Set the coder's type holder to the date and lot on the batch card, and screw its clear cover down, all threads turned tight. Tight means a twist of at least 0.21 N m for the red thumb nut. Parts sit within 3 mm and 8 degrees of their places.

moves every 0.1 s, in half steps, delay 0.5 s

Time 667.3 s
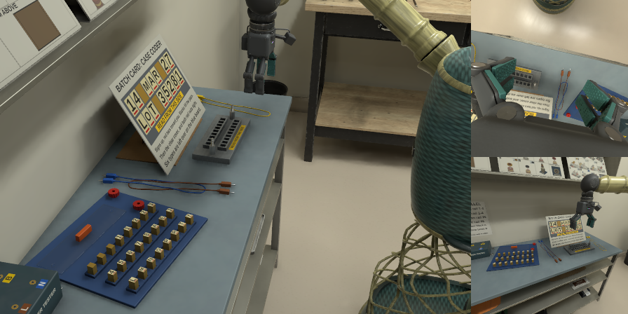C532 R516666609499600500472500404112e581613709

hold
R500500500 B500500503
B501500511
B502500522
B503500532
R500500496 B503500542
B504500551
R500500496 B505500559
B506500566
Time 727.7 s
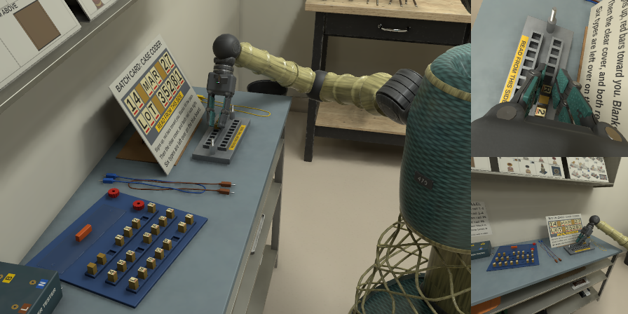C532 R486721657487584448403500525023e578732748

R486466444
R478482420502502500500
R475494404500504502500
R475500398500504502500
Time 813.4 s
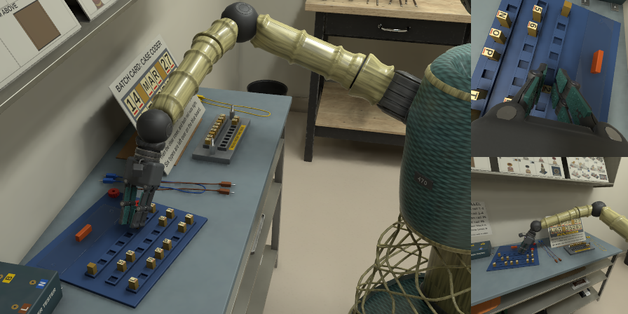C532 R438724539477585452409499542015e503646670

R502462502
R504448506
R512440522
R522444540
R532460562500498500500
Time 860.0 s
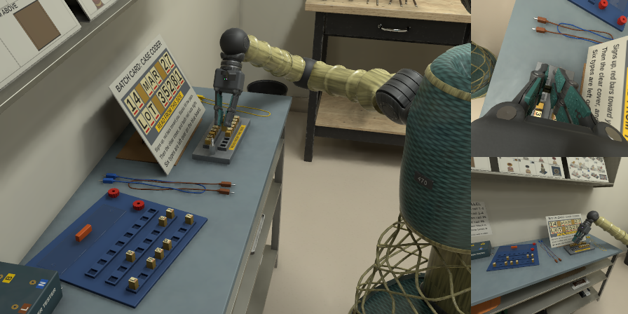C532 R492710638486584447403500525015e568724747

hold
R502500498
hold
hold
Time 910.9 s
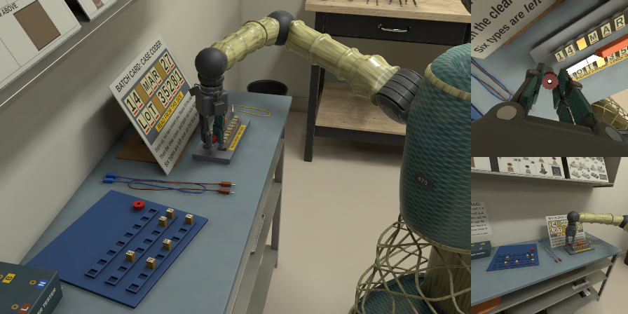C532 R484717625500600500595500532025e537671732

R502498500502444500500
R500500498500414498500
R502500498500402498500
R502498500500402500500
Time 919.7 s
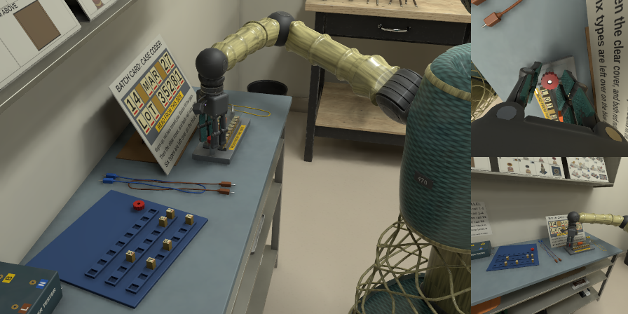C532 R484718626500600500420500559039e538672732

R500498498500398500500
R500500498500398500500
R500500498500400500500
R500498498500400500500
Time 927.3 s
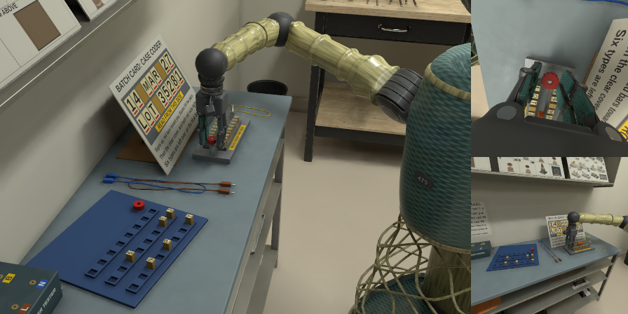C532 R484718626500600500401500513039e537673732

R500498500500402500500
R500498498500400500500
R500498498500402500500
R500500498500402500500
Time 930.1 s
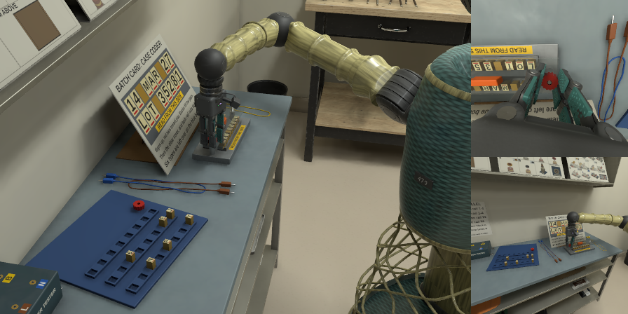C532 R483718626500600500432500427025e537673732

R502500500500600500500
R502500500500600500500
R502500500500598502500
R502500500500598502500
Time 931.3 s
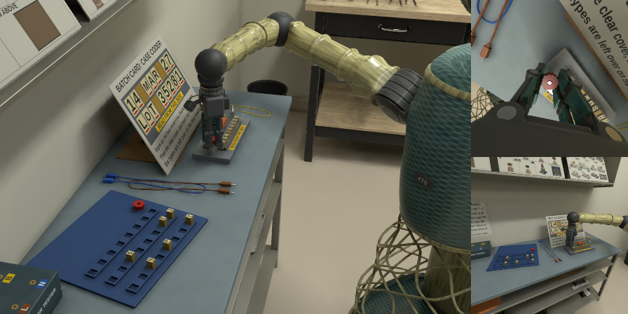C532 R483718626500600500490500599025e537673732

R500498498500600502500
R500498498502600502500
R500498498500600500500
R500498498500592500514
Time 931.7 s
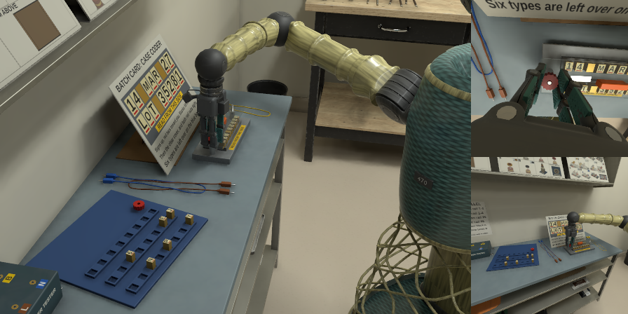C532 R483718626500600500561500579025e537672732

R500498498500556500500
R500498498500518500500
hold
R502500500500494500500
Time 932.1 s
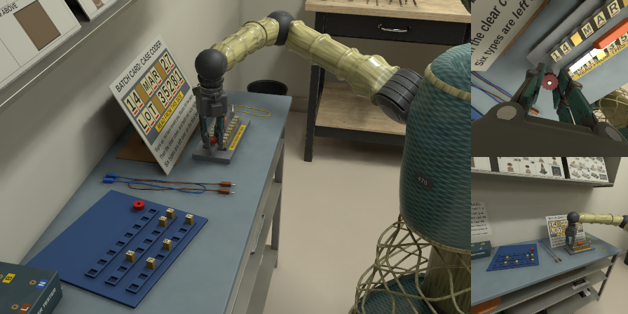C532 R483718626500600500599500515025e537672732

R502500500500458500500
R502500500500420500500
R502500500500402500500
R502498498500400500500
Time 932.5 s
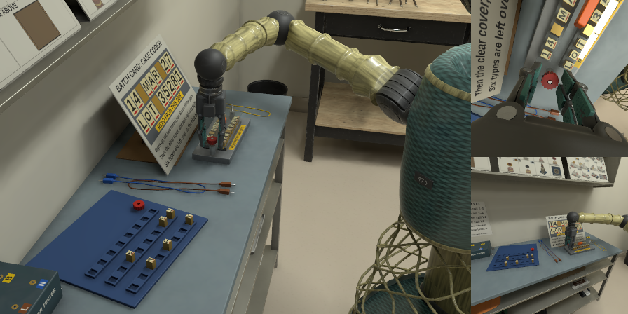C532 R483718625500600500599500490039e537671732

R502498498500400500500
R502500500500402500500
R500500500500402500500
R500498500500400500500
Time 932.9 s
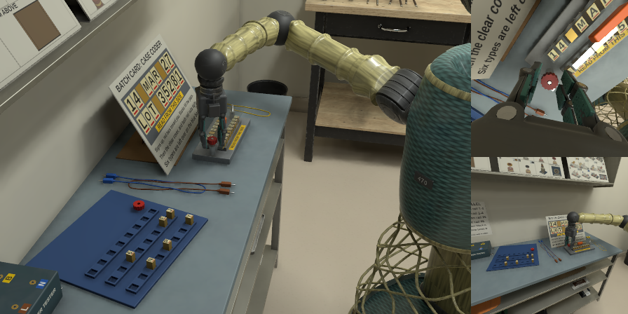C532 R483718626500600500592500539039e537672732

R502498500500400500500e498508498
R502498500500402500500
R500500500500402500500
R500500498500400500500
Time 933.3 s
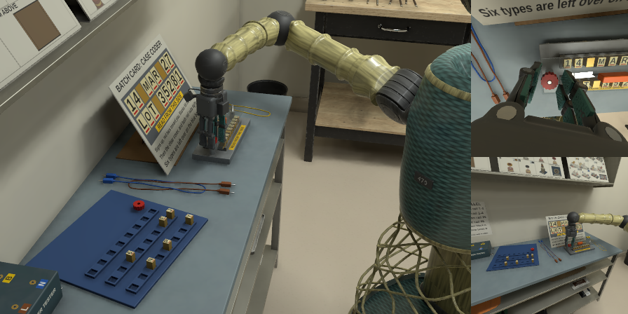C532 R484718626500600500540500592039e537672732

R502498498500400498500
R502498500500400498500
R500500500500402500500
R500500500500402500500
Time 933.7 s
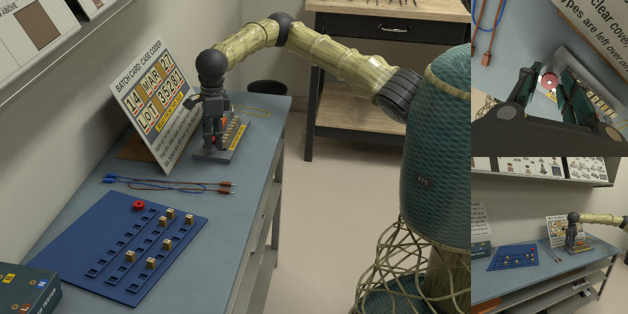C532 R484718626500600500465500594039e537673732

R500498500500400500500
R500498500500400500500
R500498500500402500500
R500500498500402500500
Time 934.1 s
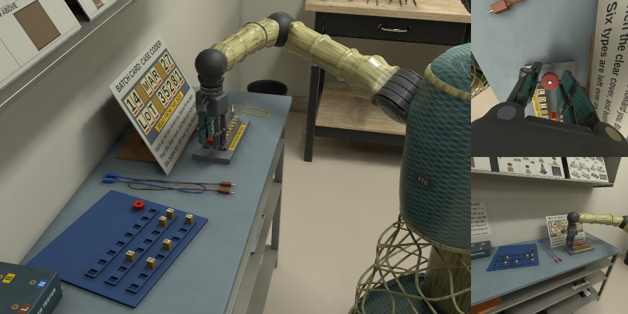C532 R484718626500600500410500544039e537673732

R500500498500402500500
R500498498502400498500
R500498498502400498500
R500500498500400500500
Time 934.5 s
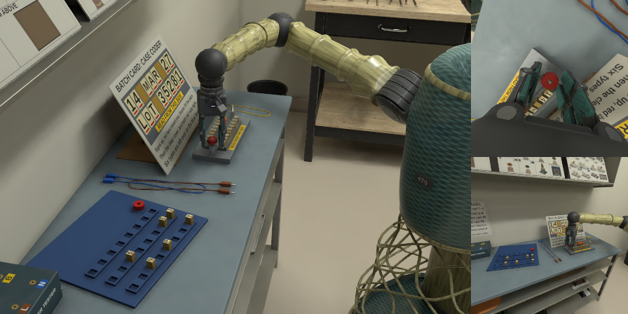C532 R483718626500600500405500470039e537673732

R500500500498402500500
R502498500500402500500
R502498498500400500500
R500498496500400500500
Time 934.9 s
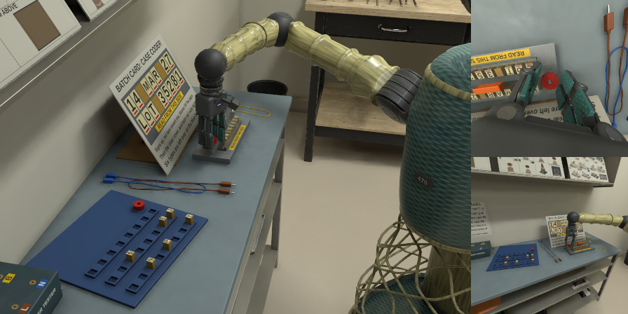C532 R483718626500600501452501412039e537672732

R500500498500420500500
R502500500502460500500
hold
R500498498500500500500
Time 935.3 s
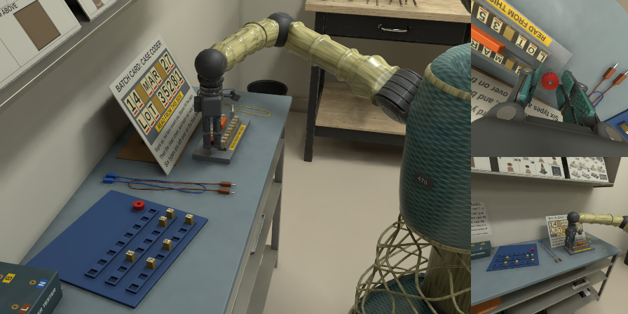C532 R483718626500600500526500403039e537673732

hold
R500500498500500500482
R502500500
R502498500
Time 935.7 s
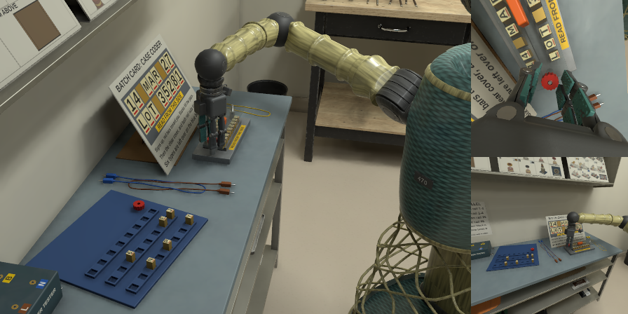C532 R483718626500600501559501419039e537673732

hold
hold
R500498500500500500494
R500498500500520500500
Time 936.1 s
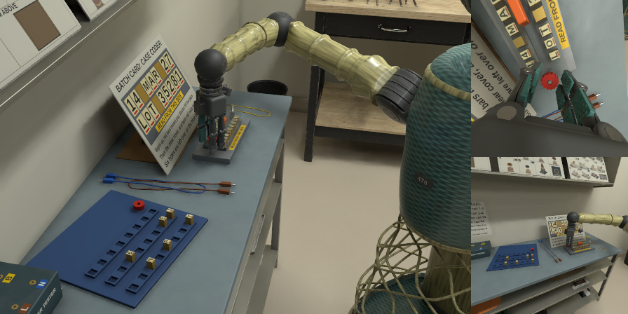C532 R483718626500600500559500419026e537673732

R500498500500562500500
R500498500500592500500
R502498500500600500500e500508502
R502498500500602502500
R502498500500602502500
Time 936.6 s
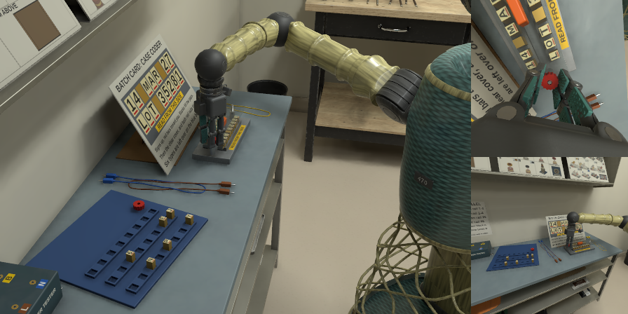C532 R483718626500600500554500416025e537673732

R502498500500602500500
R502498500500602500500
R502498500500602500500
R502498500500602500500
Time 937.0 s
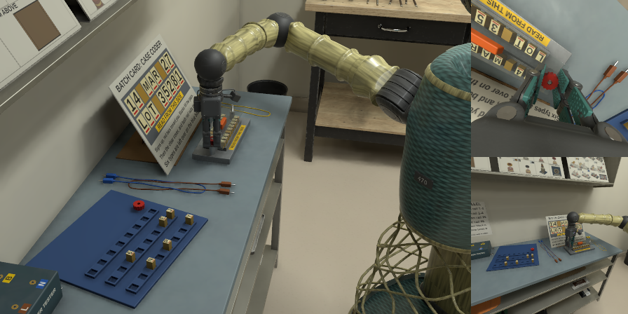C532 R483718626500600500484500401025e537674732

R502498500500602502500
R502498500500604502500
R502498500500604502500
R502498498500602502500
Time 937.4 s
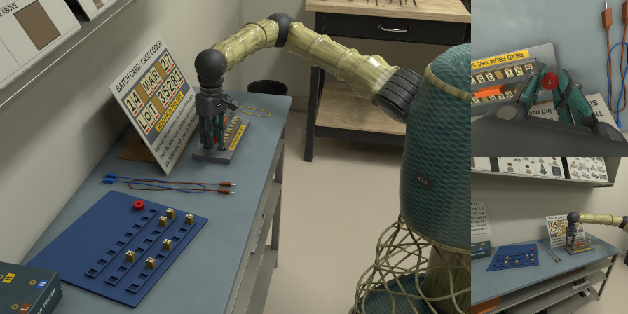C532 R483718626500600500419500441025e537673732

R502498498502600502500
R502498498502600502500
R502498498500602502500
R502498498500602502500
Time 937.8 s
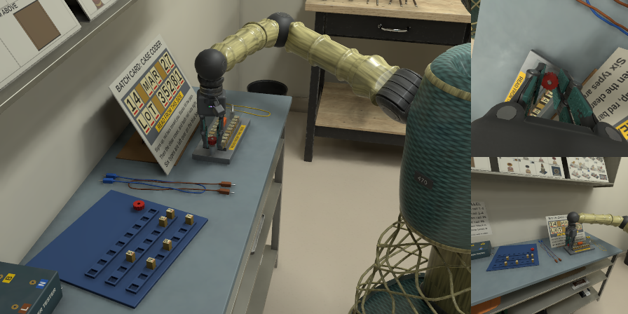C532 R483718626500600500401500516025e537673732

R502498498500602500500
R502498498500602500500
R500498498500602500500
R500498498500602502500
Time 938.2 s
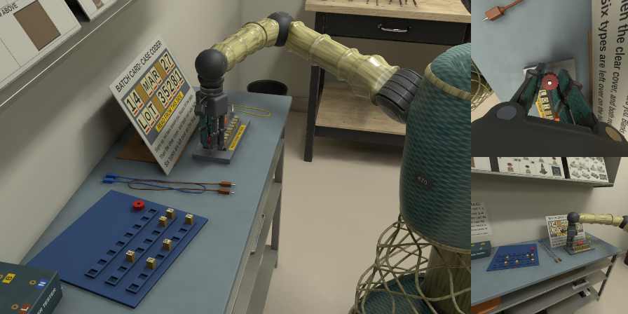C532 R484718626500600500441500581025e537673732

R500498498502602502500
R500498498502602500500
R500500498500602500500e500506502
R500500500500604500500
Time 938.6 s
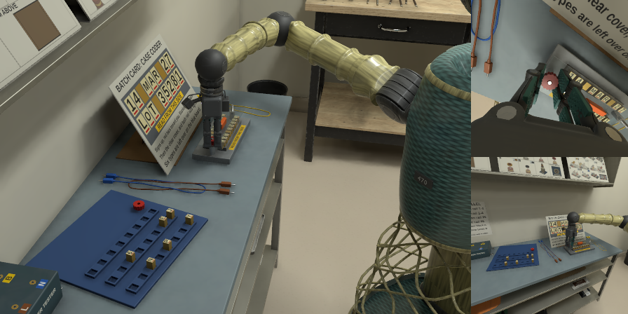C532 R484718626500600500515500599025e537672732

R500500500500602502500
R500500500500594502514
R500500500500554500500
hold
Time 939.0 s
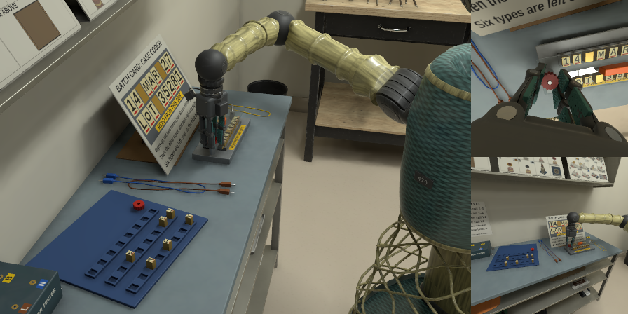C532 R484718626500600500581500559025e537672732

R500500498502502500500
hold
hold
R502500500500490500500
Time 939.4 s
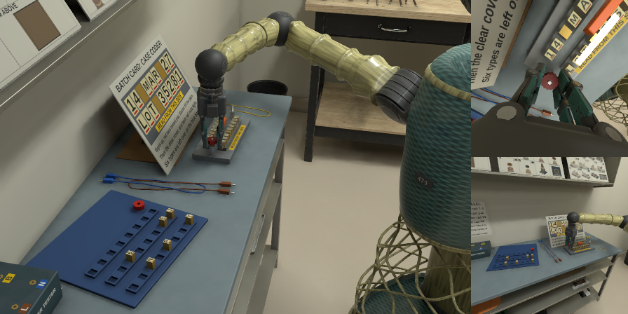C532 R483718626500600500600500501039e537672732

R502500500500456500500
R502500500500422500500
R502500498500408500500
R502500498500406500500
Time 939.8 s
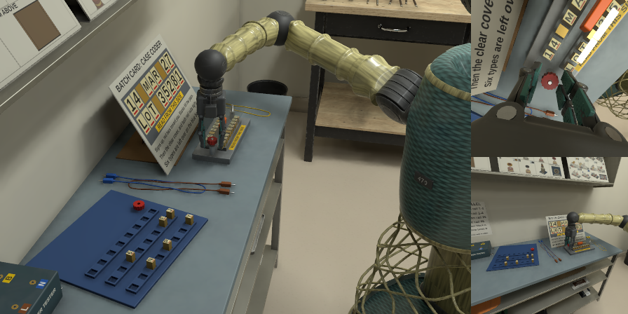C532 R483718626500600500600500500039e537672732

R502500500500406498500
R502500500500406498500
R500500500500408500500
R500498500500408500500
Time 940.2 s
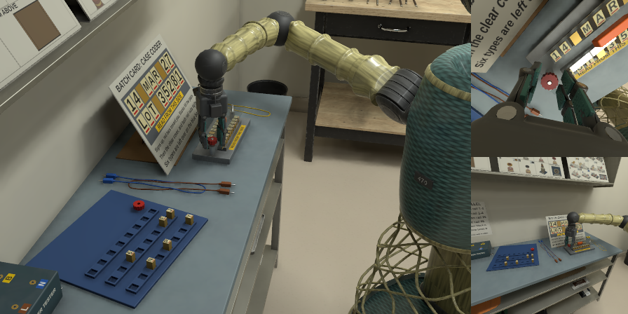C532 R483718626500600500588500548039e537672732

R502498500500408500500
R502500498500406500500
R500500498500406500500
R500500500500406498500
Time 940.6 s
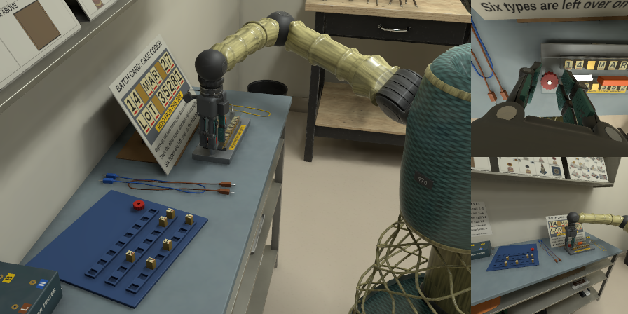C532 R484718626500600500534500594039e537672732

R502500502500408498500
R502500500500416500500
R500500498500450500500
hold
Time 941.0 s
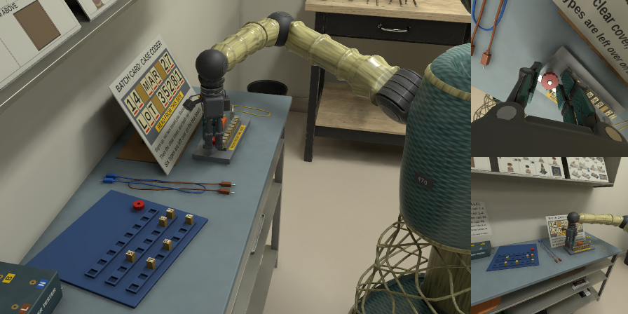C532 R484718626499600500464500593039e537672732

hold
R500500500500500500461
hold
hold
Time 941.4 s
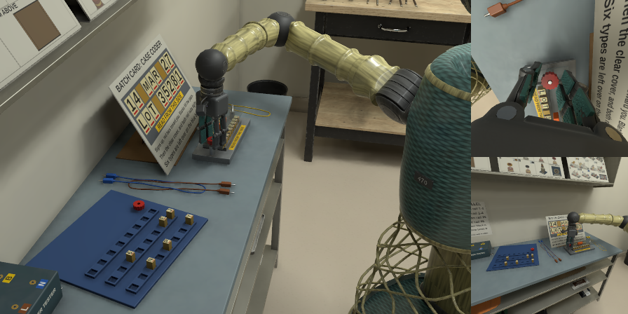C532 R484718626500600500419500559039e537673732

hold
hold
R502500498500526500500
R502500498500562500500
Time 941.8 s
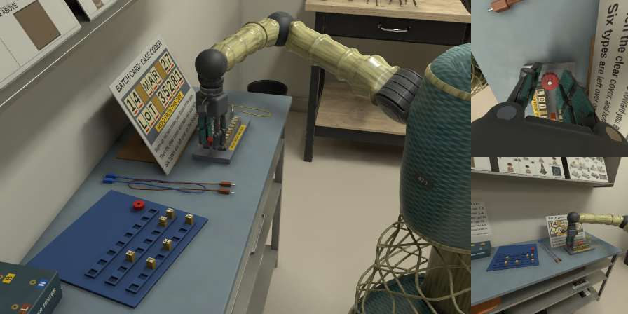C532 R483718626500600500419500558026e537673732

R502500498500584500500
R502500498500590502500
R502500498500586502500
R502500498500576500500
R502500498502570500500e496506498
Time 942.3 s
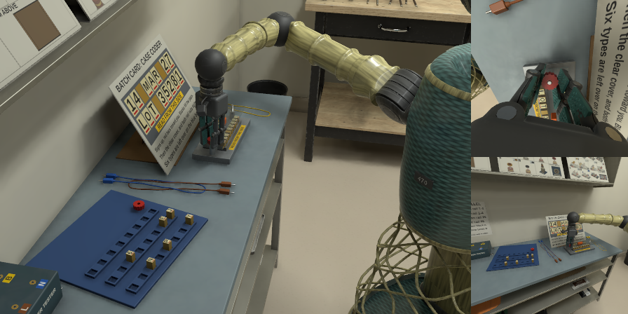C532 R483718626500600500428500570025e537672732

R502500498502568500500
R500500498500568500500
R500500498500568502500
R500500498500558502500
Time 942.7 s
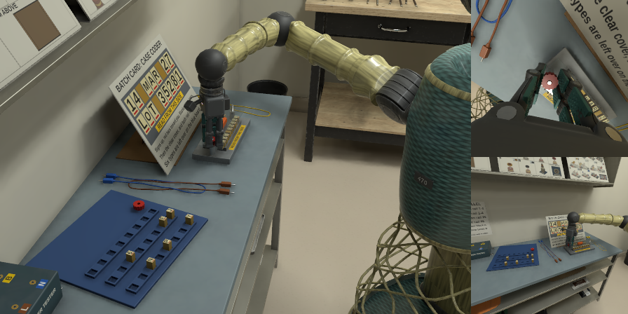C532 R484718626500600500485500599025e538672732

R500500500500488500500
hold
hold
hold
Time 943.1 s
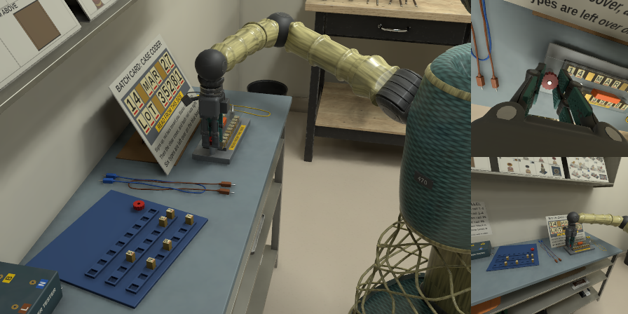C532 R484718626500600500536500593025e537673732

hold
R500500498500516500500
R500500498500532500500
R500500498500538500500
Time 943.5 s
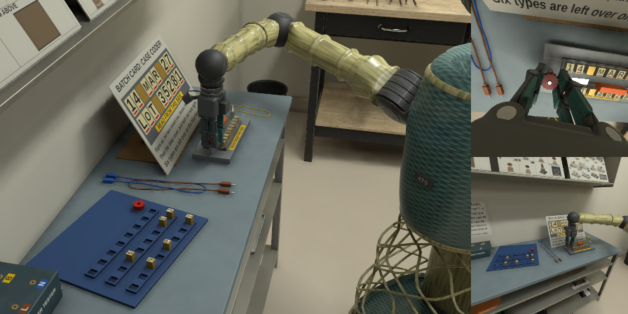C532 R484718626500600500538500592025e537673732

R502500498500534500500
R502500498500528500500
R502500498500522500500
R502500498500514500500
hold
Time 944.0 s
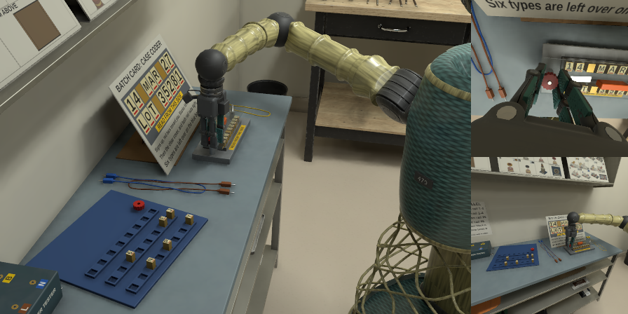C532 R483718626500600500551500586025e537673732

hold
R500498498500500500500
hold
hold
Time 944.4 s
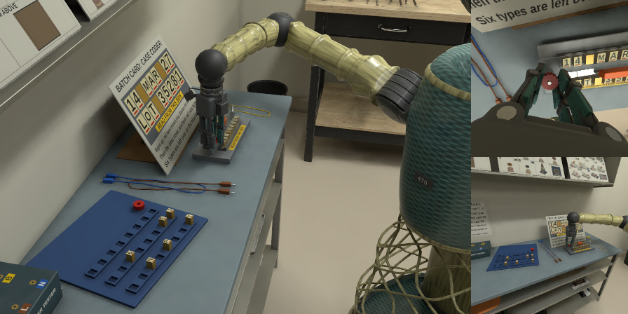C532 R483718626500600500565500576025e537673732

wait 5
R500498498500500500517
hold
hold
R502500500
hold
R502492500
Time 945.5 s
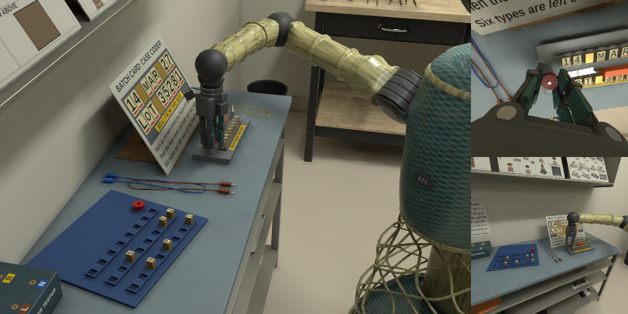C532 R483718626500600500566500575025e537673732

R502482498500502500500
R498470492
R492458486500502500503
R480462470500498500500
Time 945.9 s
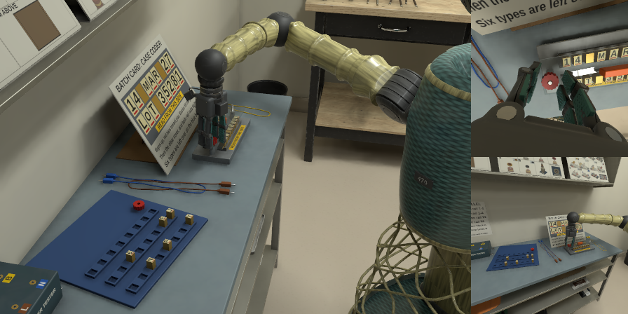C532 R483718626500600500566500575042e537673732

R466478452500490500500
R462492446500480500500
R468500454500470500500
R474502462500466500500
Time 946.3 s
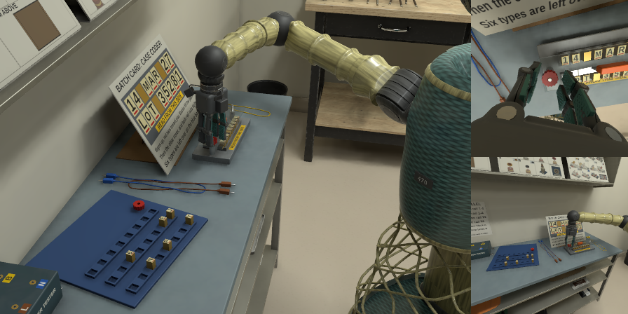C532 R483714625500600500566500575042e536670731

R476502466500464500500
R478502466498462502500
R478502466498462502500
R478502466500462500500
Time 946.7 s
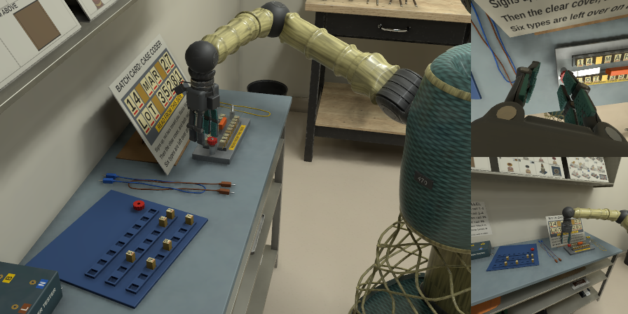C532 R476709615500600500558500581045e529658721

R476504466500464500500
R478502466498464500500
R478502468498464500500
R478502466500464502500
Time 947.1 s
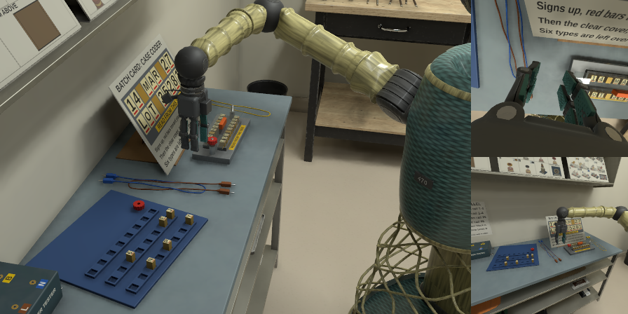C532 R471710608500600500533500594045e524653713

R478502466500464502500
R478502466500462500500e478498466
R476502466500462500500
R476504466498464500500
